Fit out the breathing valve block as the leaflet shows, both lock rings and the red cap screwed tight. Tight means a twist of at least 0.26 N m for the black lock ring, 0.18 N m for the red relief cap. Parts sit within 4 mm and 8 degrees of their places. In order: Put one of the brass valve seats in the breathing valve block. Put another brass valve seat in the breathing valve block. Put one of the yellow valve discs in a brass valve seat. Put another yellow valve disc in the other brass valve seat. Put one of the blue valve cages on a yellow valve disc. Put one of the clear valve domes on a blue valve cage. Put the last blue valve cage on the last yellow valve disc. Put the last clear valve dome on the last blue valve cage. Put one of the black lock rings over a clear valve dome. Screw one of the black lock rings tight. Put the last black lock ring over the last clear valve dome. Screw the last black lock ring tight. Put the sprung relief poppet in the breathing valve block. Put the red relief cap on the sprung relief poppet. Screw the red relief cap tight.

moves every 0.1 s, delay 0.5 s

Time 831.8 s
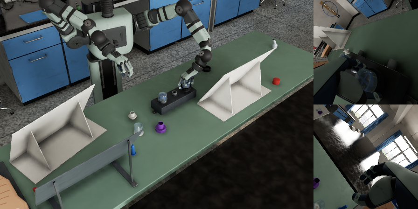C538 R466695551526594478573466440029t512518604i520560605m505560605r492534556e376635607 L541755612500600499595500531050t514491605i519428605m505428605r492466552e535663660

L499499502500500500500t490464490
Lt488464489
Lt487464489r500499499
hold
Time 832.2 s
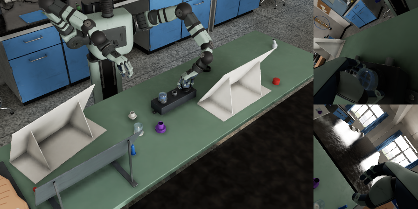C538 R466696550526594479572466440029t512518604i520560605m505560605r492534556e376635607 L541755611500600499599500511050t520491605i518428605m503430605r492466549e535666656

hold
Lt490465490r500499500
L499499502500501500500t495483498i501509500m501508499
L499499502500499500500t501500500i500499500m500500501r500501500
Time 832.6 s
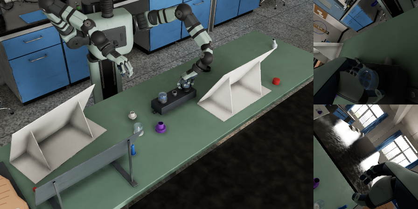C538 R466695551526594478573466440029t512518604i520560605m505560605r492534556e376635607 L541755611500600498600500510049t520491605i518428605m503431605r492465548e535666657

Lm500499500r500501500
L500498502t499500500
L499492501t499500500i500499500m500500499
L499483501t499501500i500499500m500499500
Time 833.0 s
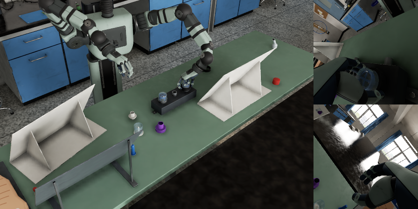C538 R466695551526594479573466440029t512518604i520560605m505560605r492534556e376635607 L541755611500600498599500510049t519491605i518428605m503431605r492464547e535666657

L499472502500500500500t499505500i500495500m500496500r500500501
L500466503500497501500t497509500i501492500m502492500r500501504
L504469511499491503500t495508500i501492500m502492500r500501505
L509476520499486506500t495502500i501498500m502497500r500501505
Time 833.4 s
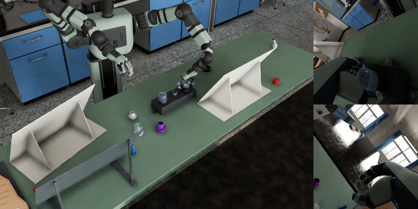C538 R466695551526594479573466440029t512518604i520560605m505560605r492534556e376635607 L541754612500600499599500511054t519493605i518425605m502428606r492465547e535665657

L512484524498483508500t497502500i501498500m501497500r500500504
L513491524497483509500t498501500i501499500m501499500r500500503
L513495523496483509500i501500500
L512496522496483508500i500502500
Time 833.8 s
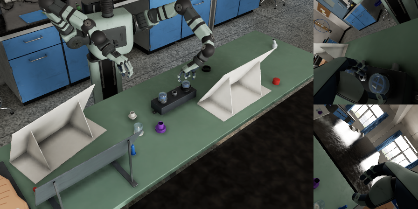C538 R466695551526594479573466440029t512518604i520560605m505560605r492534556e376635607 L541742612499600498599501515066t517499605i519419605m503423606r492466550e534660661

L511497521496483507500i500503500
L510497520497482506500
L510497520497481504500
L510498520497481503500
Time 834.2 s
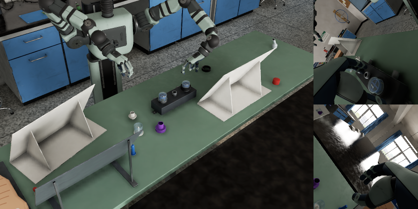C538 R466695551526594478573466440029t512518604i520560605m505560605r492534556e376635607 L547736622488599493591514539073t513502605i520416605m505419606r492466555e539657677

L509498520499482502500
L509498519500481501500
L508498518500481500500e490487507
L508498518500481500500e489486497
